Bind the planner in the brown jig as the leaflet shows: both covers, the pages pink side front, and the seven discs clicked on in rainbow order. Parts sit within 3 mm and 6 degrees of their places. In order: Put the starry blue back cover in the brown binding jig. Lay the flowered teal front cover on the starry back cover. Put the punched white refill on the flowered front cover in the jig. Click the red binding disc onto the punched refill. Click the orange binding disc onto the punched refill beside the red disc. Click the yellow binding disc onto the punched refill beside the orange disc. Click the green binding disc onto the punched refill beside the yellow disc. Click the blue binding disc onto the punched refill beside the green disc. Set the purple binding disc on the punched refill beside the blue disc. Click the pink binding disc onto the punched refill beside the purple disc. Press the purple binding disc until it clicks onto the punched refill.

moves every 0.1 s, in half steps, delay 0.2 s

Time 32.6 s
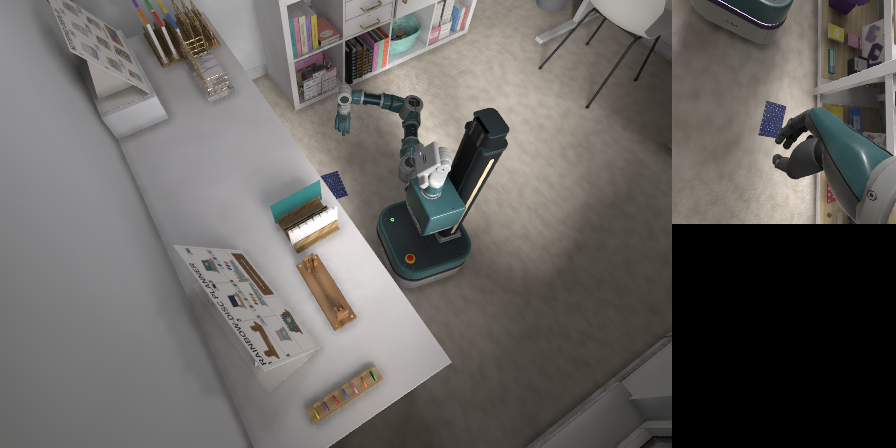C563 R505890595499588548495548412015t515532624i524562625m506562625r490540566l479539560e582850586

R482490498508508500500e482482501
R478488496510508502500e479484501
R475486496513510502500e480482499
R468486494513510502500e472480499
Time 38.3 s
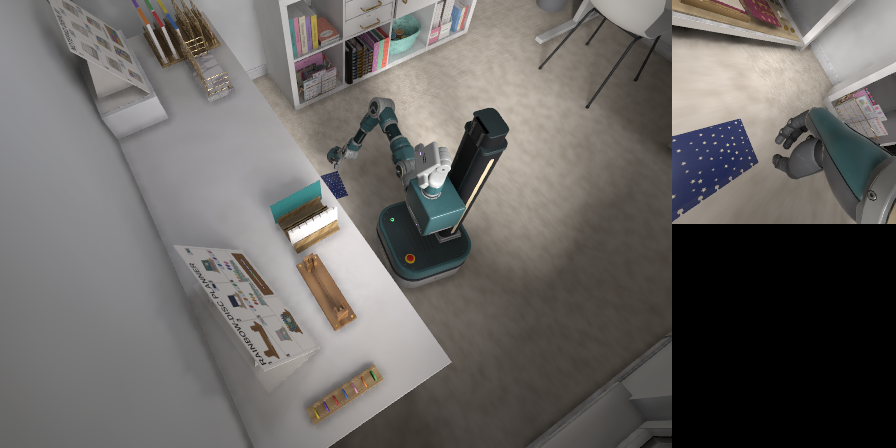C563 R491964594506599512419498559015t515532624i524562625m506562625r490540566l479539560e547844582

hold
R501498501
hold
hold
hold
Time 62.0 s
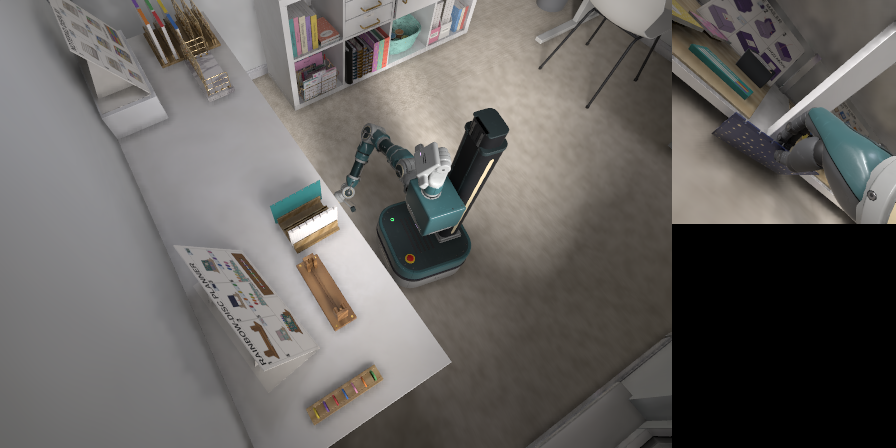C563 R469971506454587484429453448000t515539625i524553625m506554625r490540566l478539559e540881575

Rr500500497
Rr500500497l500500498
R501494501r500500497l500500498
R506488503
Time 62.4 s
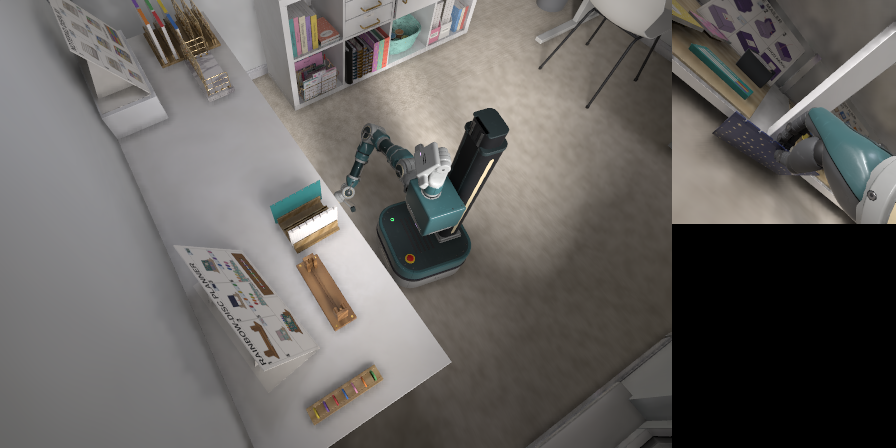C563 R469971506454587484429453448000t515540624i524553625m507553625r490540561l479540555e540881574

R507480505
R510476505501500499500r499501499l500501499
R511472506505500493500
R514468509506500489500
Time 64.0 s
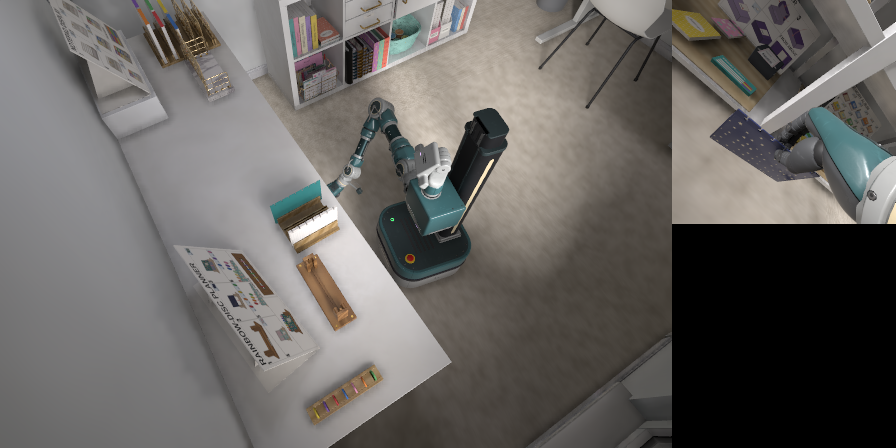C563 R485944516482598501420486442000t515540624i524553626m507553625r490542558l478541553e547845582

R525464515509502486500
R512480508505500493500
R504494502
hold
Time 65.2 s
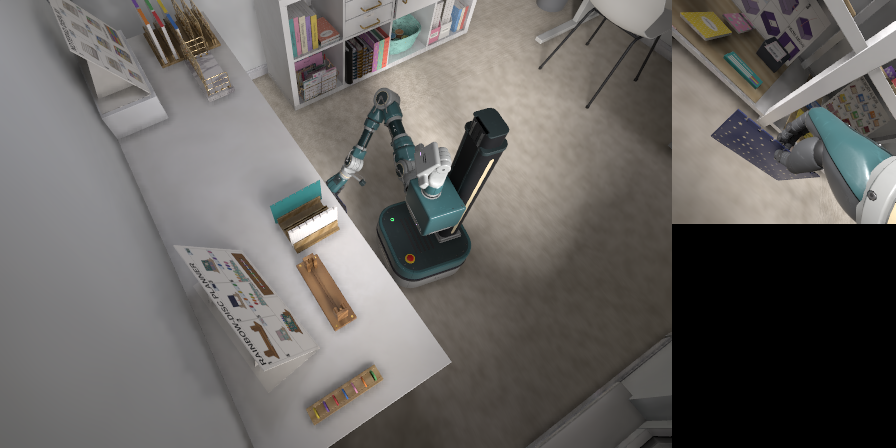C563 R492934521494599509419500442000t515540624i524553626m507553625r490542558l478541553e552831581

Re517524509
Re517522509
Re515522508
Re514520506
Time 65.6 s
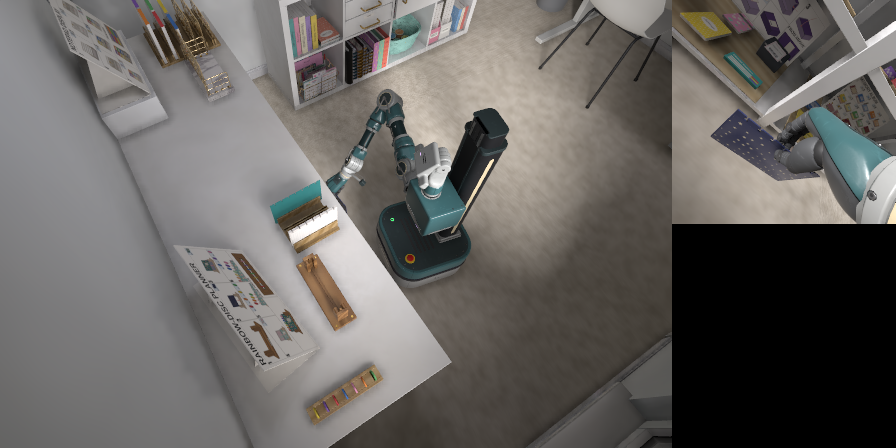C563 R492934521494599509419500442000t515540624i524553626m507553625r490542558l478541553e556836583

Re518524508
R503500500e515524505
Re515522505
Re514524503
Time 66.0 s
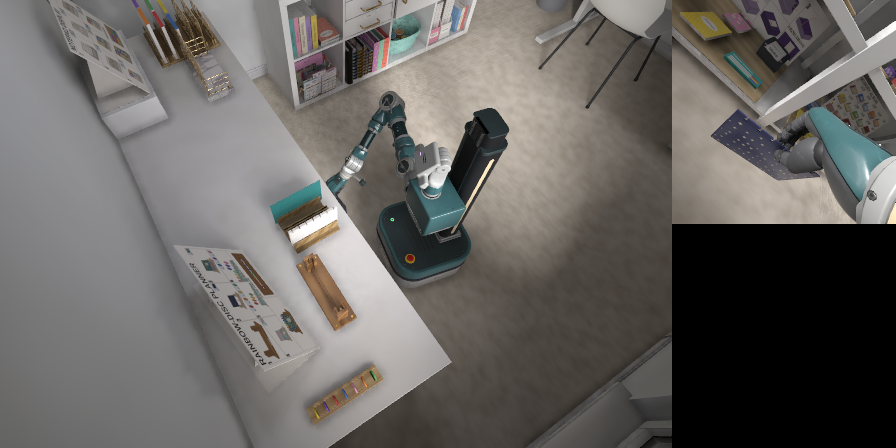C563 R492934521493599509419500442000t515540624i524553626m507553625r490542558l478541553e560841585

Re514524503
Re514522503
Re514522503
R500498497e515526505
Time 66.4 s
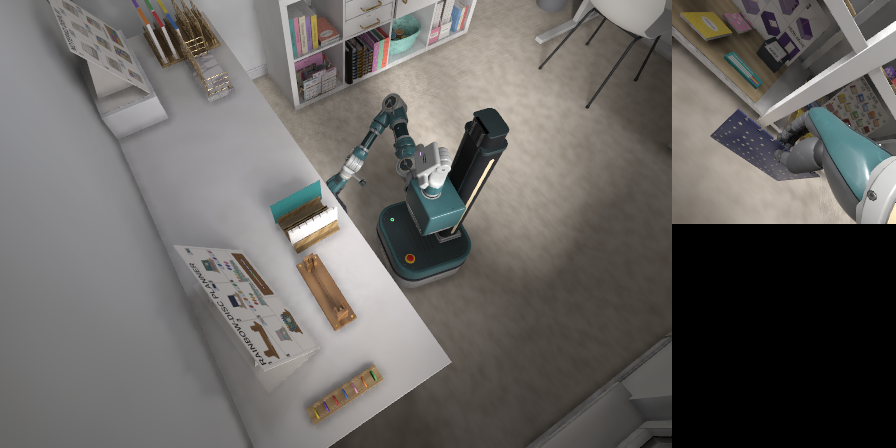C563 R492934521493599509419500442000t515540624i524553626m507553625r490542558l478541553e563846586

Re514530503
Re513526502
R501500499
hold
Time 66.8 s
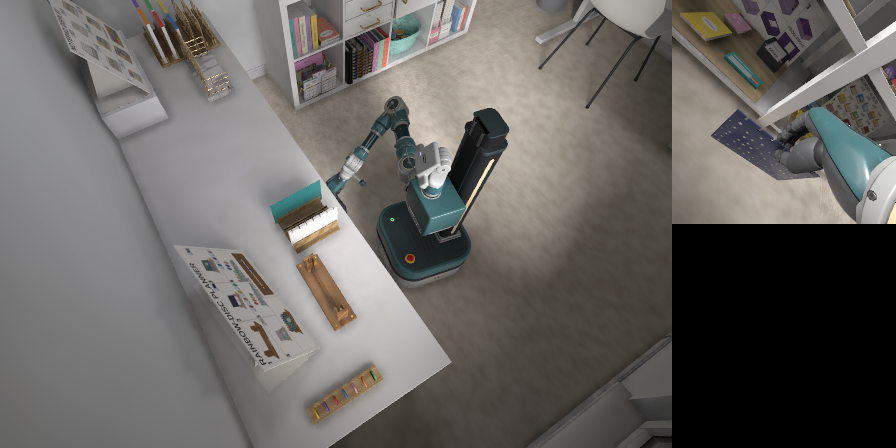C563 R492934521493599509419500442000t515540624i524553626m507553625r490542558l478541553e566852586

hold
hold
R500498500
R500492500e501494501
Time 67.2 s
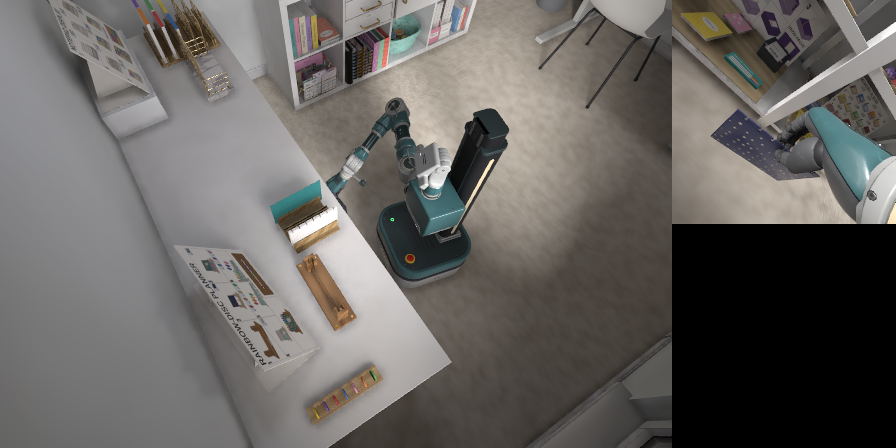C563 R492934521493599509419500442000t515540624i524553626m507553625r490542558l478541553e567853586

R500484500e500486500
R500478500t500507498l500500499e500478500
R500472500e500474500
R501466499e503472500
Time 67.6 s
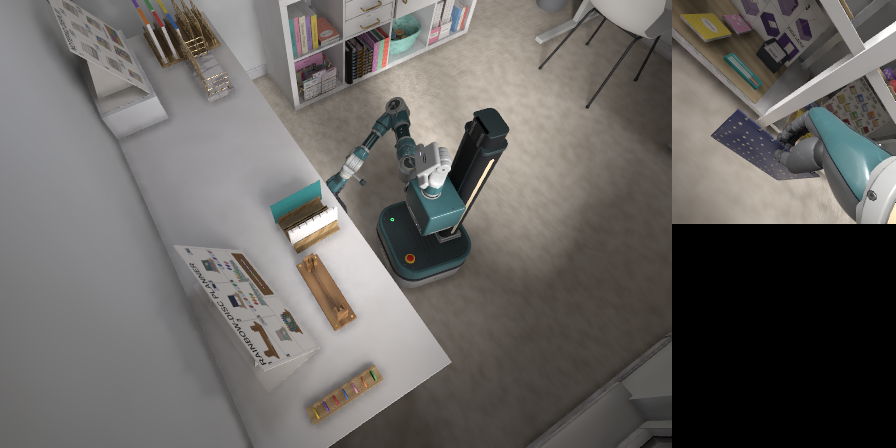C563 R492932521493599509419500442000t515540624i524553626m507553625r490542558l478541553e567852587

R501460499e506470500
R500462500e503468500
R500466500e500468500
R500468500e500468500
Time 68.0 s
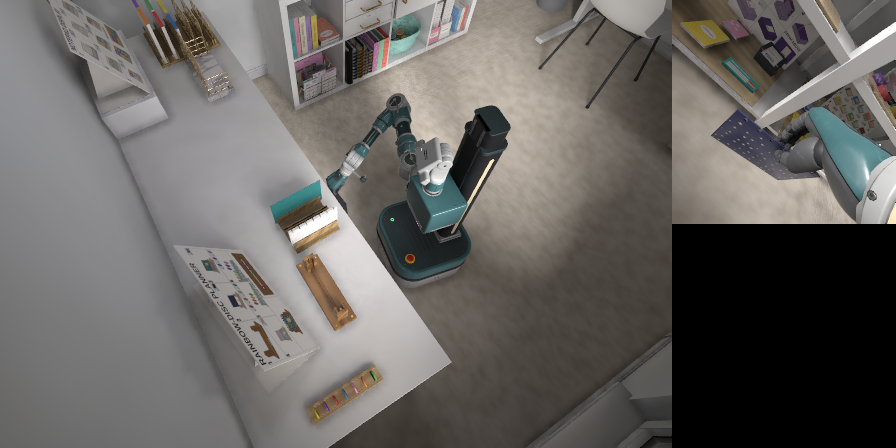C563 R492925521493599509419500442000t515540624i524553626m507553625r490542557l478541552e568846587

R501466499e500468500
R501466499e500468500
R501468499e500468500
R500468500e500468500
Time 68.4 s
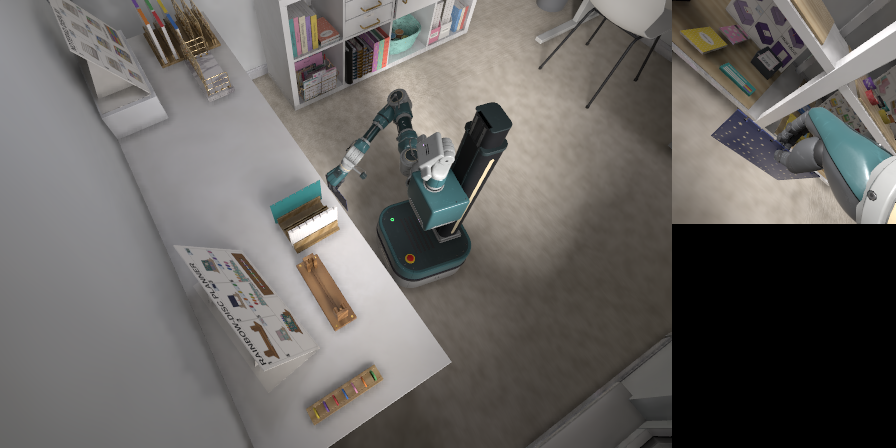C563 R492918521493599509419500442000t515540624i524553626m507553625r490542557l478541552e568839587

R500468500e500468500
R500470500e500468500
R501468499e500468500
R500468497e500468500
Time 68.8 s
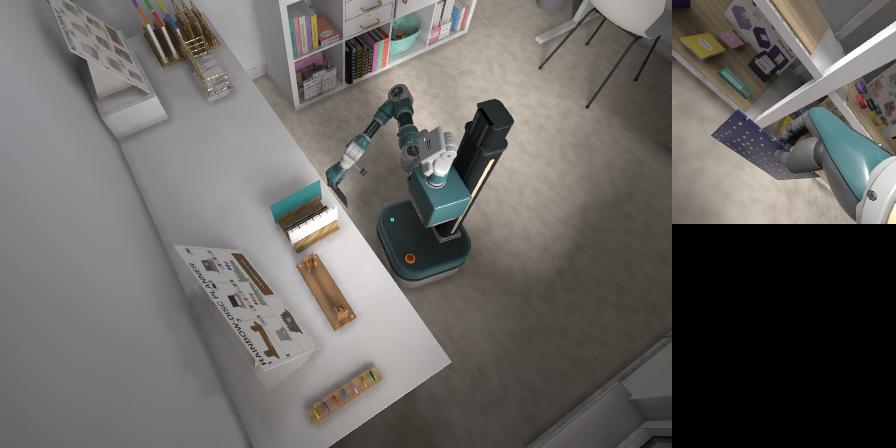C563 R492911521493599509419500442000t515540624i524553626m507553625r490542557l478541552e568832587

R499468499e500470500
R500470500e500472500
R501470499e501470501
R501470499e500470500
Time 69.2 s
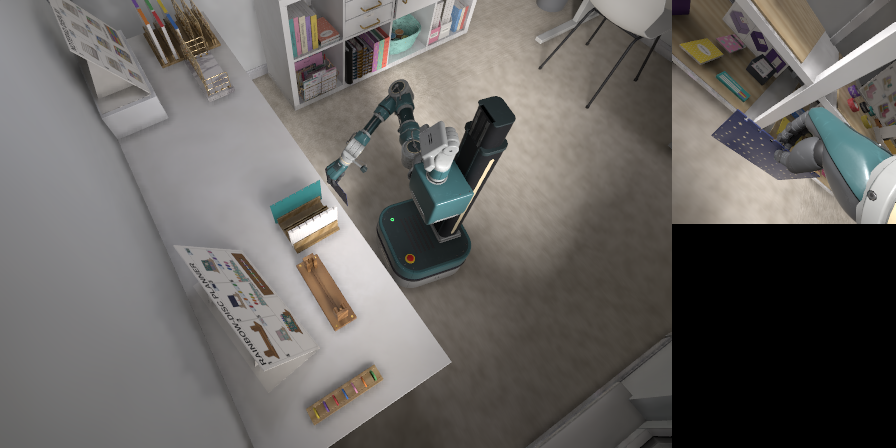C563 R492904521493599509419500442000t515540624i524553626m507553625r490542557l478541552e568825587

R501470499e500470500
R500468500e500470500
R500468500e500468500
R501468499e500468500
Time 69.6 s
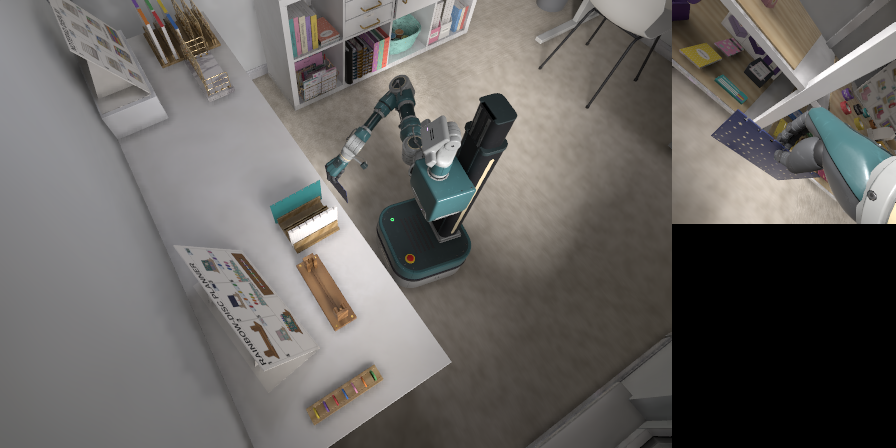C563 R492898521493599509419500442000t515540624i524553626m507553625r490542557l478541552e568819587

R501468499e500468500
R501468499e500468500
R500468500e500468500
R501468499e500468500
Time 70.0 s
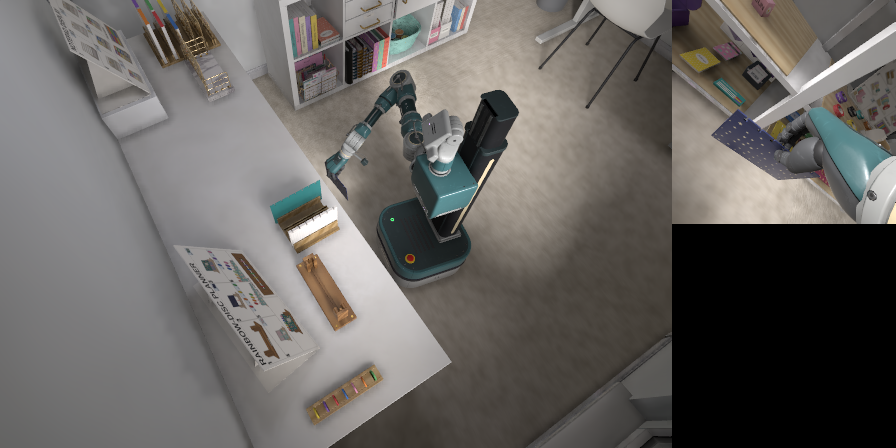C563 R492891521493599509419500442000t515540624i524553626m507553625r490542557l478541552e568812587

R501468499e500468500
R501466499e500468500
R500466500e500468500
R500468500e500468500
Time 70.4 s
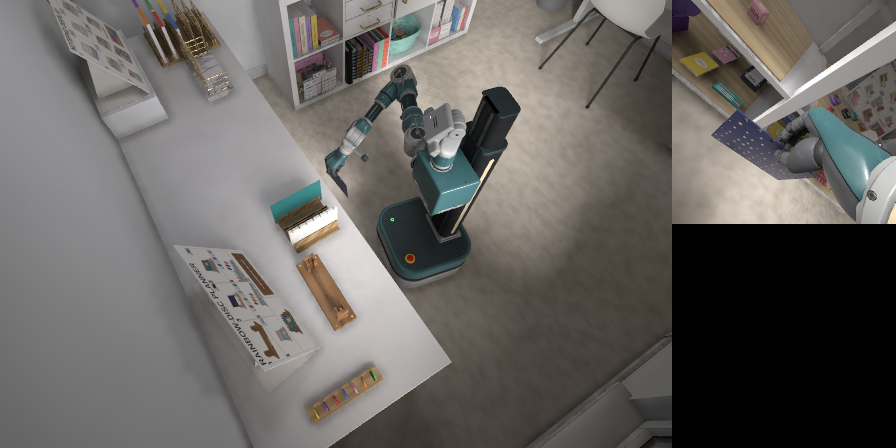C563 R492884521493599509419500442000t515540624i524553626m507553625r490542557l478541552e568805587

R501468499e500468500
R501468499e500468500
R500468497e500468500
R499468499e500470500
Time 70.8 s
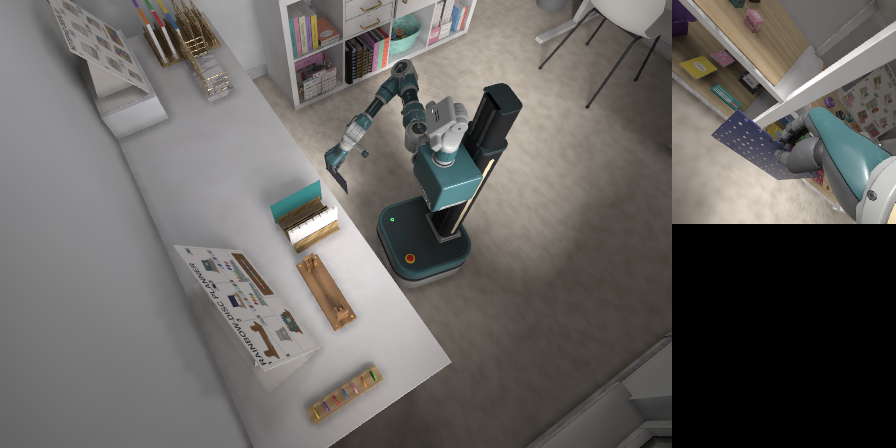C563 R492877521493599509419500442000t515540624i524553626m507553625r490542557l478541552e568798587

R501468499e501470501
R501468499e503468500
R501468499e500468500
R500468500e500468500
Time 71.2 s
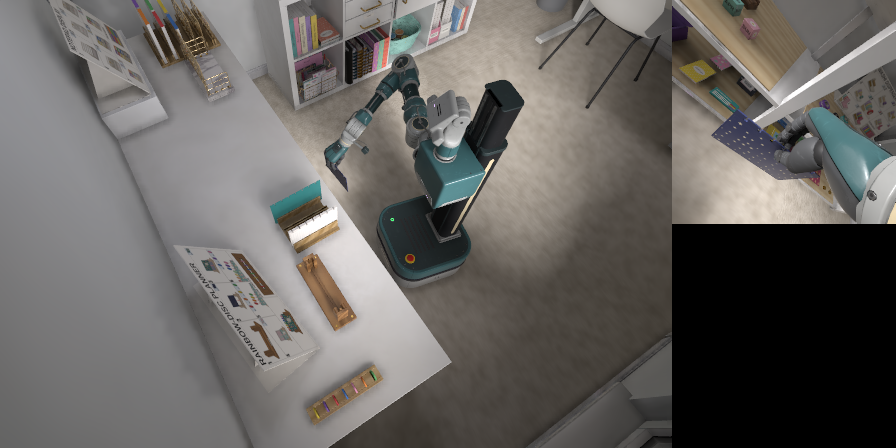C563 R492870521493599509419500442000t515540624i524553626m507553625r490542557l478541552e568792587

R500466500e500468500
R501468499e500468500
R501470499e500468500
R501468499e500468500
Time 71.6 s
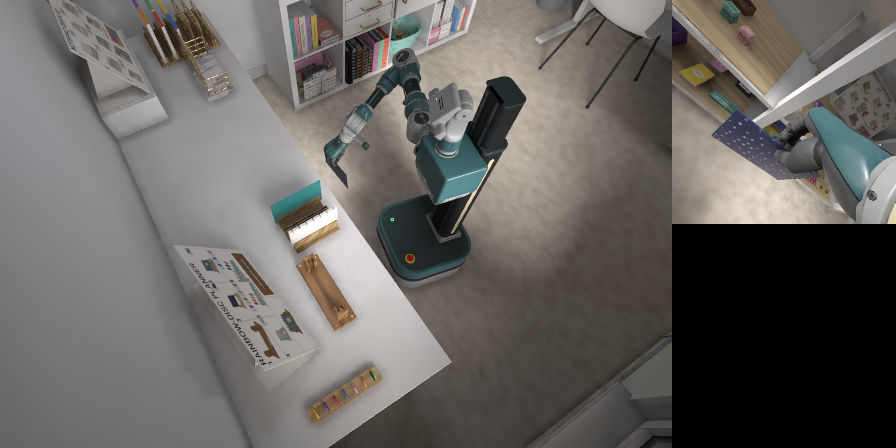C563 R492863521493599509419500442000t515540624i524553626m507553625r490542557l478541552e568785587

R501466499e500468500
R501466499e500468500
R501466499e500468500
R501468499e500468500
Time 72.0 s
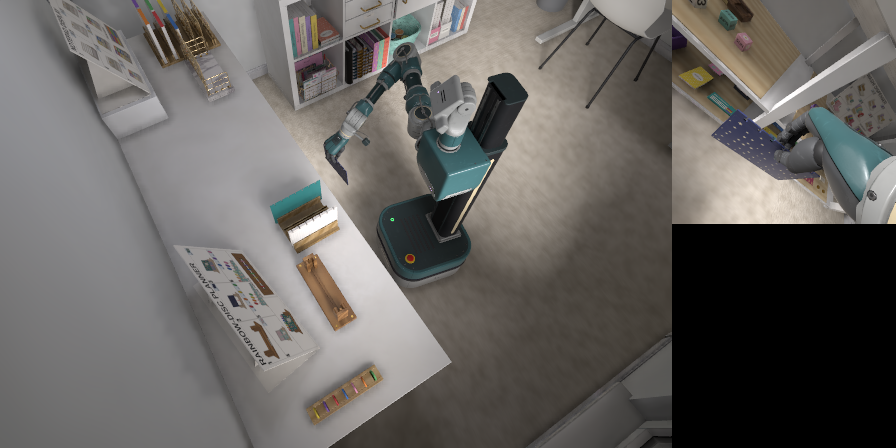C563 R492857521493599509419500442000t515540624i524553626m507553625r490542557l478541552e568778587

R500468497e500468500
R500468497e500468500
R500468500e500468500
R501468499e503468500
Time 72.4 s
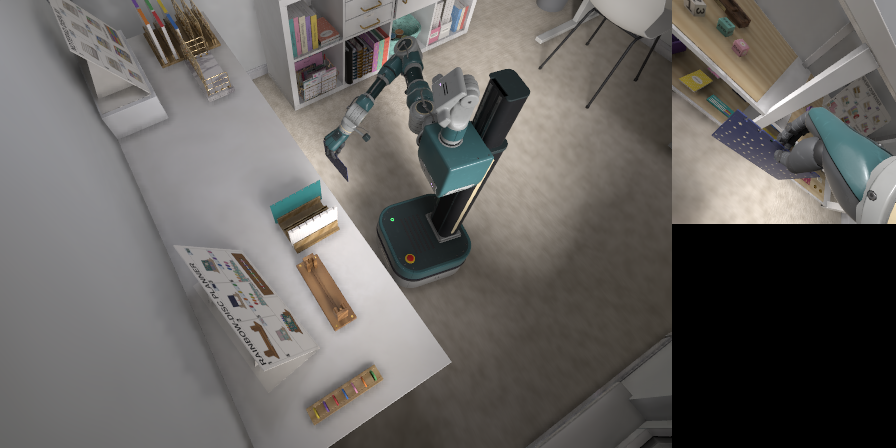C563 R492850521493599509419500442000t515540624i524553626m507553625r490542557l478541552e568771587

R501468499e503470500
R501470499e500470500
R501470499e500470500
R501470499e500470500
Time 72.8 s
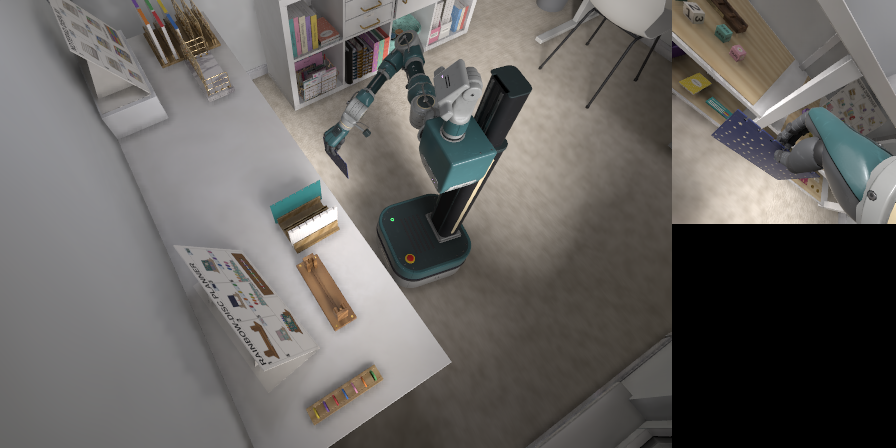C563 R492844521493599509419500442000t515540624i524553626m507553625r490542557l478541552e568764587

R501470499e500470500
R501474499e497468500
R501480499e494470500
R500486500e494478500
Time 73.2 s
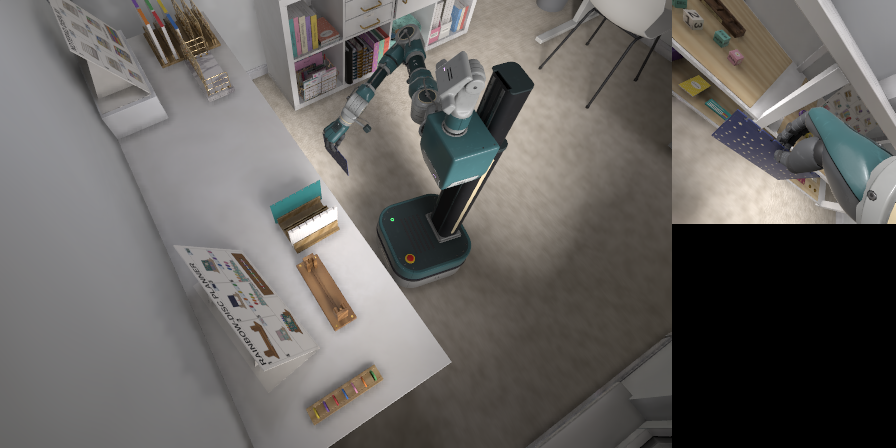C563 R492837521493599509419500442000t515540624i524553626m507553625r490542557l478541552e568758587

Re499490501
hold
hold
hold
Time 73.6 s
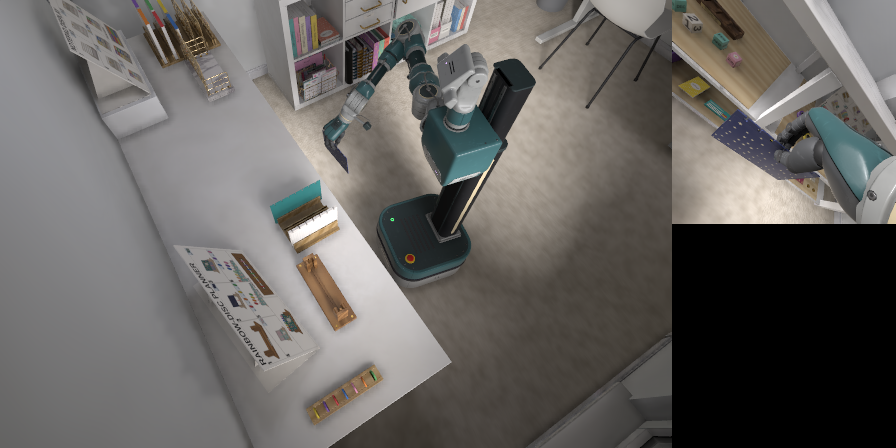C563 R492834521493599509419500442000t515540624i524553626m507553625r490542557l478541552e567753586

hold
R501492499e503496500
R501482499e500484500
R500470497e501472499
R502460496e503468500
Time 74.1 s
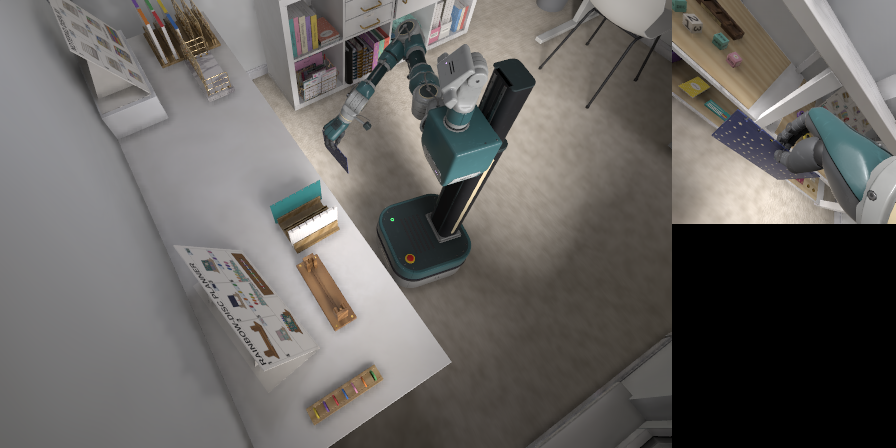C563 R492833521493599509419500442000t515540624i524553626m507553625r490542557l478541552e567753587

R503456497e506466500
R501458499e506464500
R500460500e503462500
R500460500e500460500
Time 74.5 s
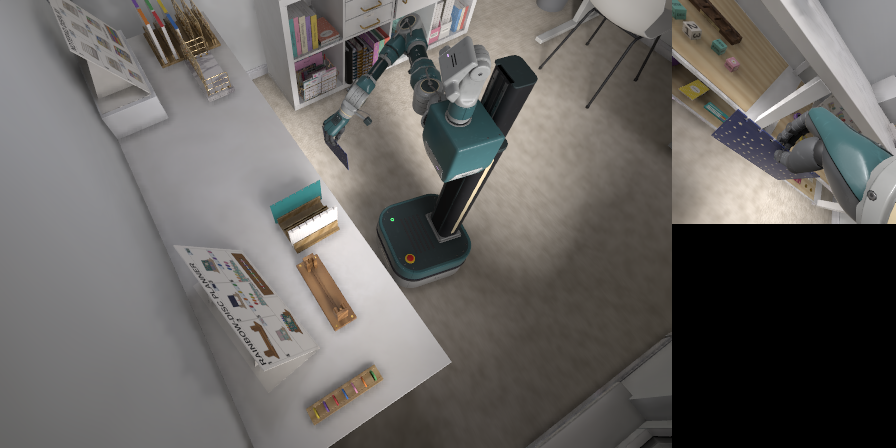C563 R492826521493599509419500442000t515540624i524553626m507553625r490542557l478541552e568747587

R501462499e500460500
R501464499e500462500
R500464497e500464500
R500464497e500464500
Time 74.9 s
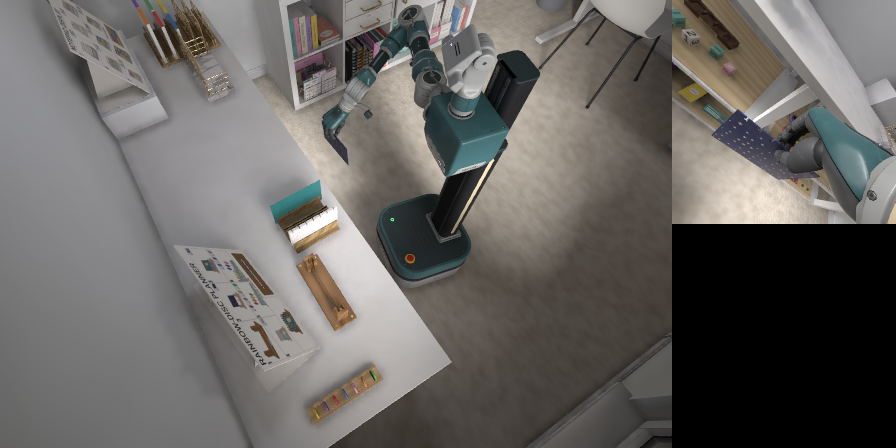C563 R492817521493599509419500442000t515540624i524553626m507553625r490542557l478541552e568738587

R501464499e500464500
R501462499e503464500
R501464499e503464500
R501466499e500464500
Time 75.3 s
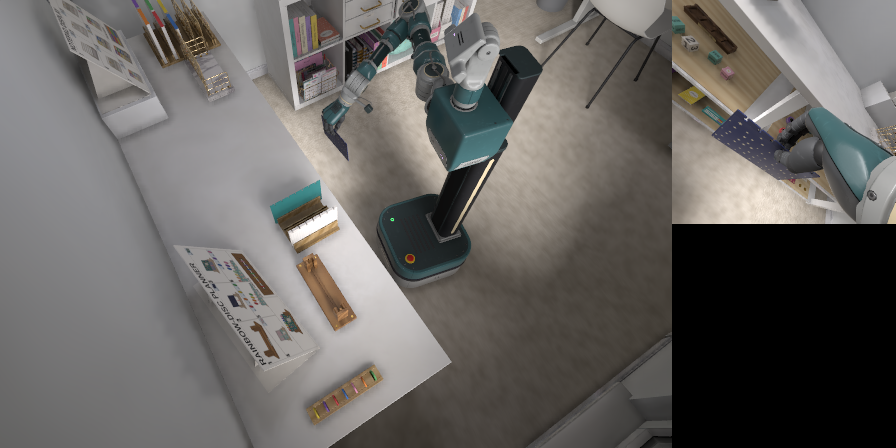C563 R492809521493599509419500442000t515540624i524553626m507553625r490542557l478541552e568731587

R501466499e500464500
R501464499e503464500
R501464499e500464500
R501464499e500464500
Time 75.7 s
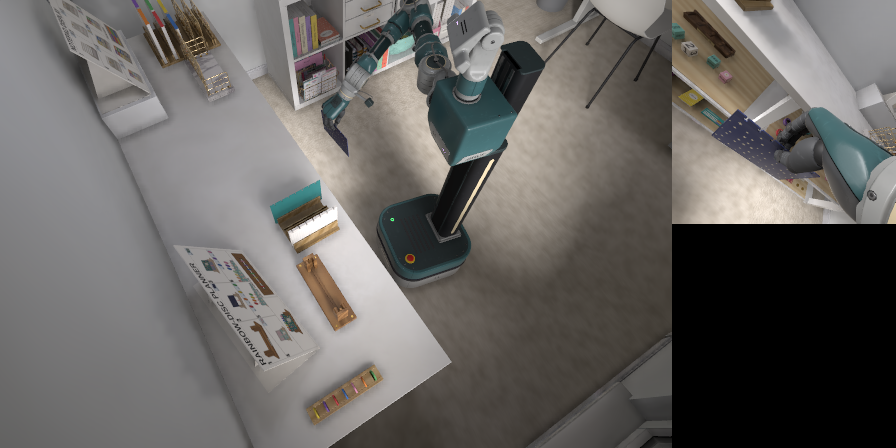C563 R492802521493599509419500442000t515540624i524553626m507553625r490542557l478541552e568723587

R500468497e500466500
R502478496e494468500
R503490497e494480500
Re499492501
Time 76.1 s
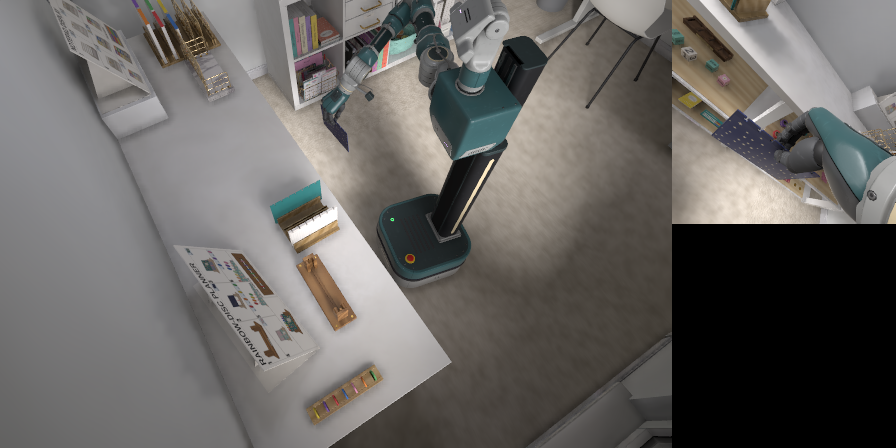C563 R492794521493599509419500442000t515540624i524553626m507553625r490542557l478541552e567716587

hold
hold
R480462508
R457426518e510498502
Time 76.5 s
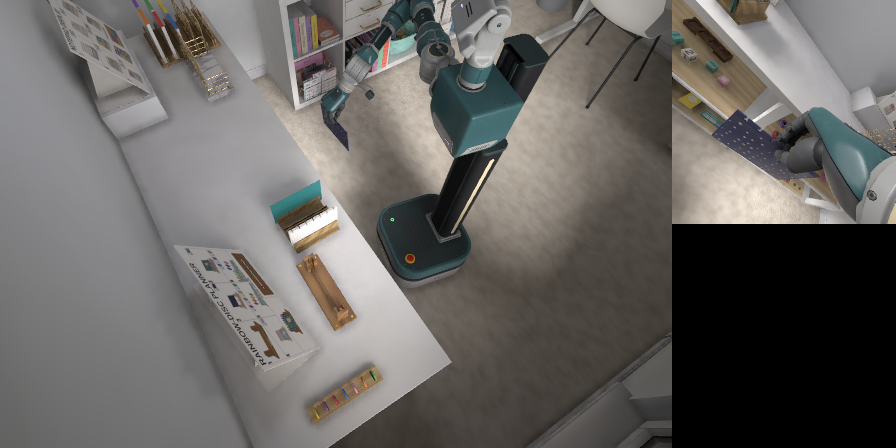C563 R492793521493599509419500442000t515540624i524553626m507553625r490542557l478541552e567713586

R448412520
R448412518
R453416502
R460422486
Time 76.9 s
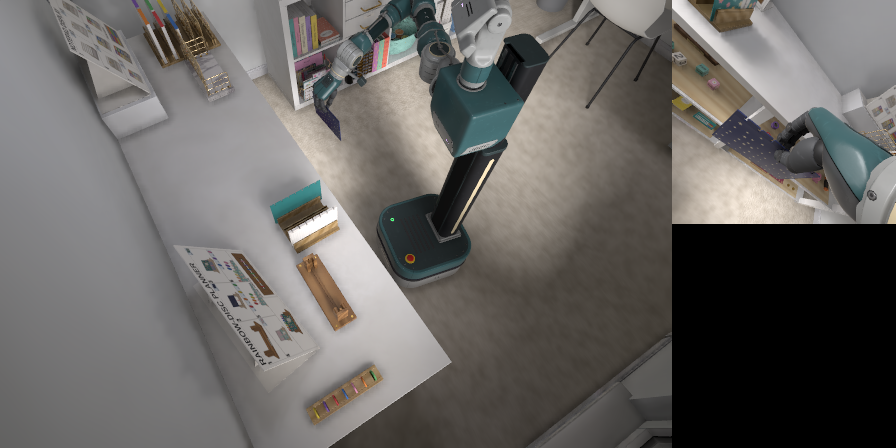C563 R483779525493599509419499442000t515539624i524553626m507552625r490542557l478541552e568713587

R466430463499502501500
R471436442
R476440424500502503500
R481442414501502504500
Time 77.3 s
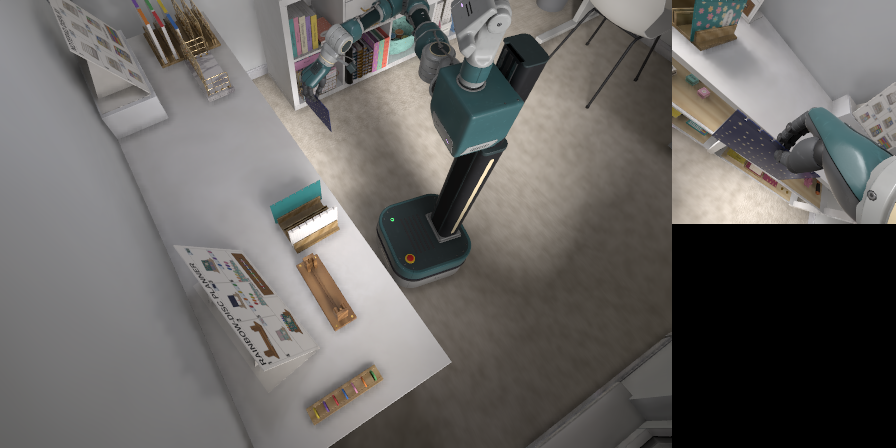C563 R474763520493599508418499442000t515539624i524553626m507552625r490542557l478541552e560713586

R484444412
R484444412498502504500
R482444413498502504500
R482442413498502504500e420480454
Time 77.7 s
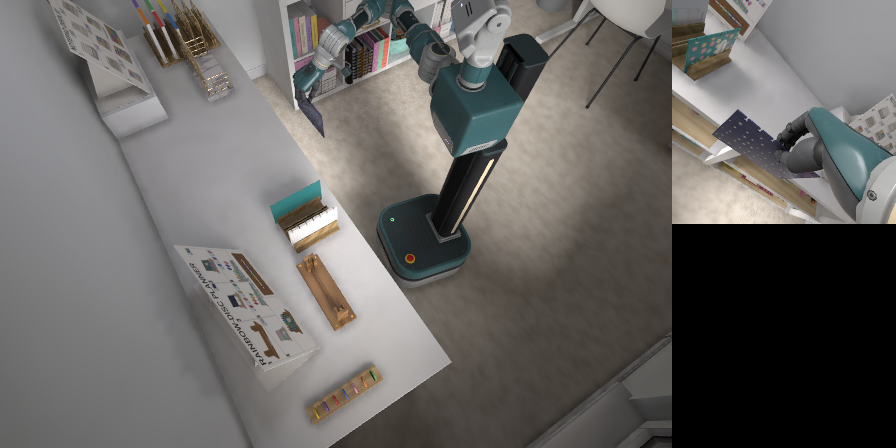C563 R470752504491599508418498443000t515539624i524553626m507552625r490542557l478541552e543712581

R484442412498502504500e421474450
R484442412e423474443
R484446412498500504500e429472438
R484448417
